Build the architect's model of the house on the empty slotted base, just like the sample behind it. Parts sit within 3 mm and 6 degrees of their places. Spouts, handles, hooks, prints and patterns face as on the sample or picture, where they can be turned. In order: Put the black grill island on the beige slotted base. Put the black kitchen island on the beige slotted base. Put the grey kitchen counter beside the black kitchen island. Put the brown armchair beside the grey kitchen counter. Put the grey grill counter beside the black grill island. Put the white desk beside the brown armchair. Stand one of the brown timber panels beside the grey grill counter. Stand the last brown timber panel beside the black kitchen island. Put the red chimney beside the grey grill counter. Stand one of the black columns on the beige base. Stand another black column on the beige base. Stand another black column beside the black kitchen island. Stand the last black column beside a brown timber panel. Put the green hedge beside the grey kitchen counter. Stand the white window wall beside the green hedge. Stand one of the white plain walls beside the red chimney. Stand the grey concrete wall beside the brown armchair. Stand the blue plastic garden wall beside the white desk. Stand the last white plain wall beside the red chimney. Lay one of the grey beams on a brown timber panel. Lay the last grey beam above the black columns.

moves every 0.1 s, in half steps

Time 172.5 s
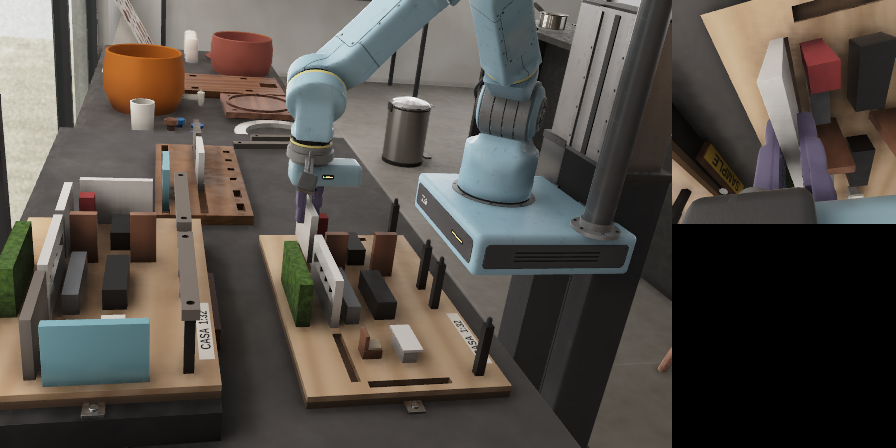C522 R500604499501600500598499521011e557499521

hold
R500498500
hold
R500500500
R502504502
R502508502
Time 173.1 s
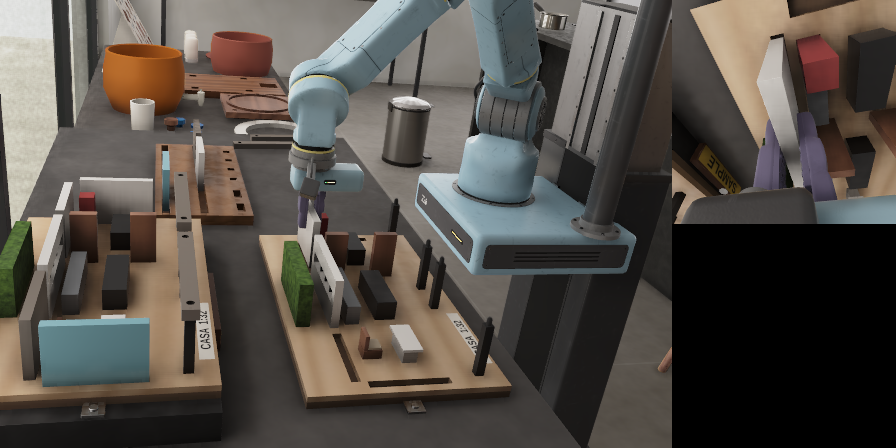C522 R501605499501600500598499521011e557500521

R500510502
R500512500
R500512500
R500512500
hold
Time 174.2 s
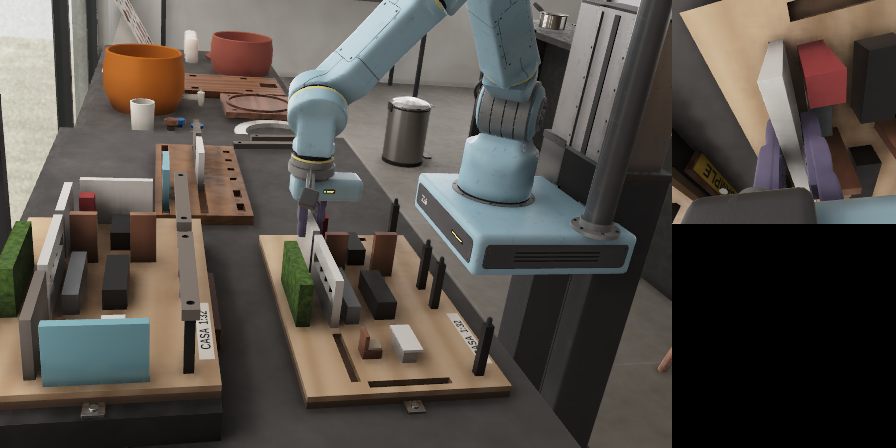C522 R501609499501600500598499521018e555501520

R498498500
R498486500
R500470500
R500446502
R497430504
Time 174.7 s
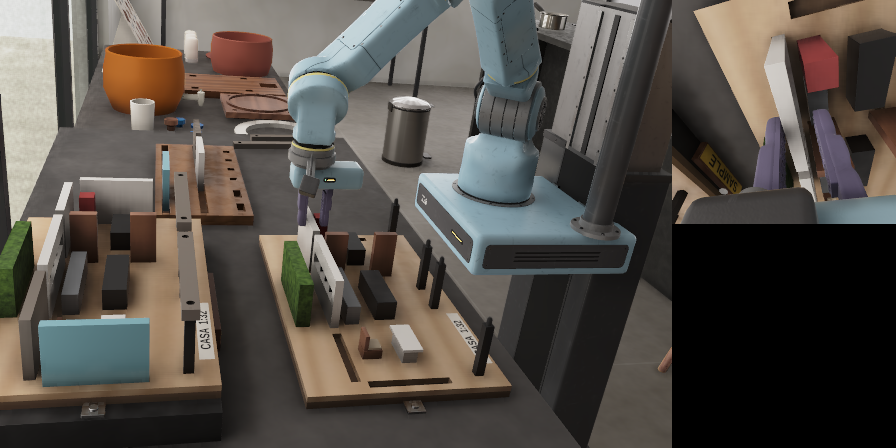C522 R500602499501600500598499521023e557498522

R490432517
R479448534
R466470558
R455490577
R448500586
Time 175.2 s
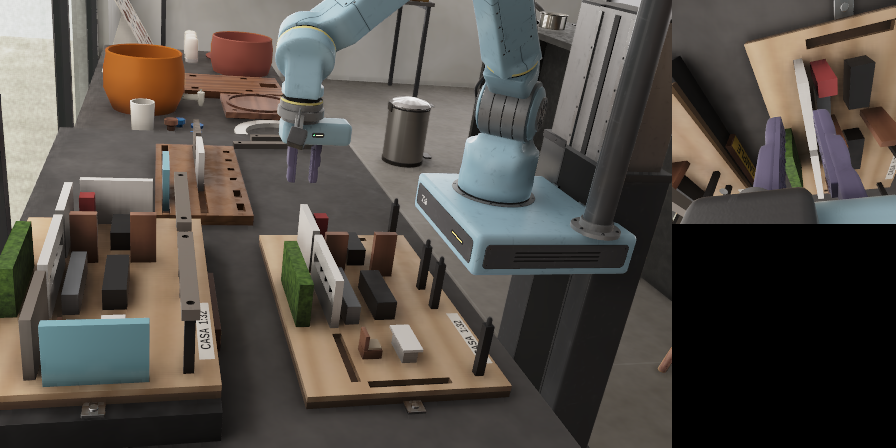C522 R493591511501600500598499521023e556492531

R448500590
R447500592
R447500592
R448500588
R445500592
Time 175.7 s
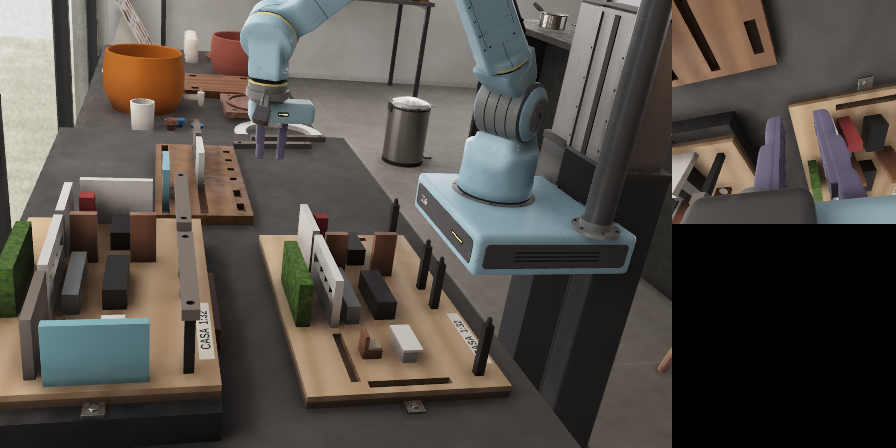C522 R479591535501600499598499521023e544492541

R445500592
R447500592
R448500590
R448502590
R448500590
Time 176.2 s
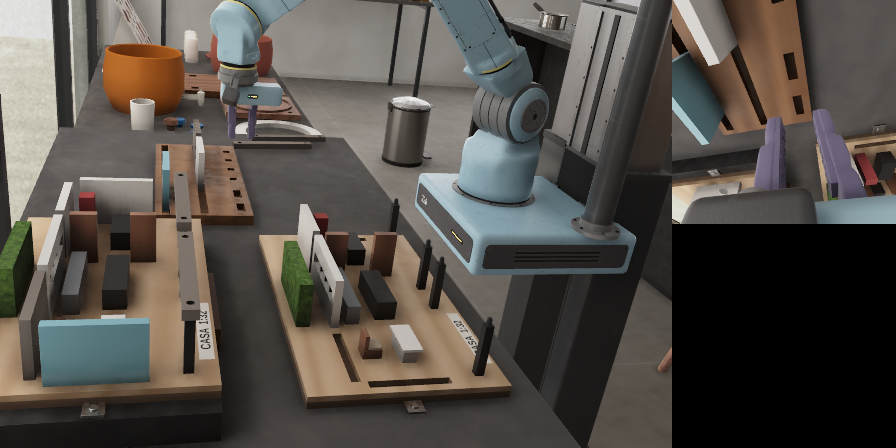C522 R464591560501600499598499521023e532496552

R448500590
R447500592
R448500588
R448500590
R447502592
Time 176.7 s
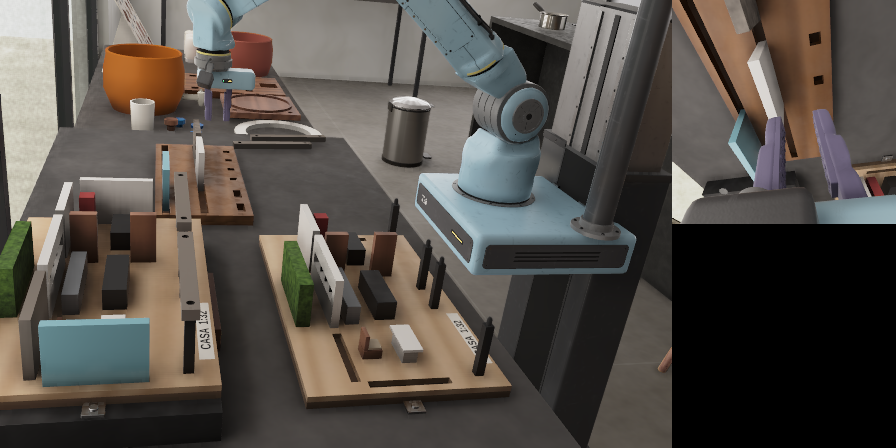C522 R449591584501600499598499521023e519503566

R450512586
R456524575
R467530554
R479528536
R492516515
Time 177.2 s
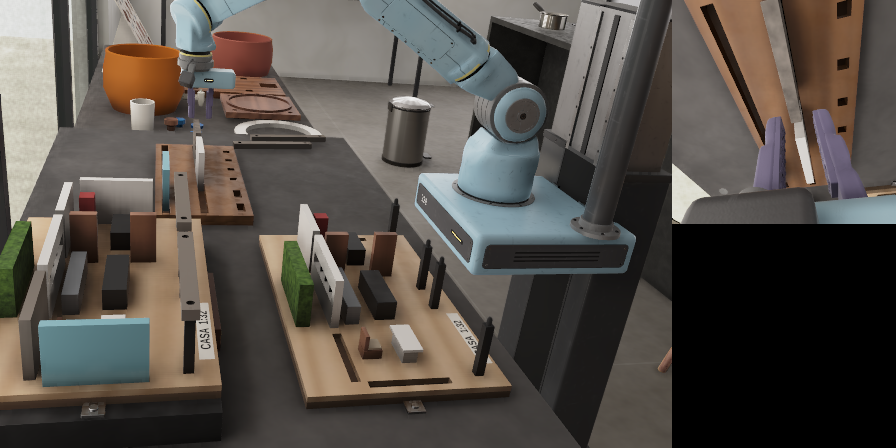C522 R439596602501600499598500521023e509513577

hold
hold
hold
R499512504
R499526510
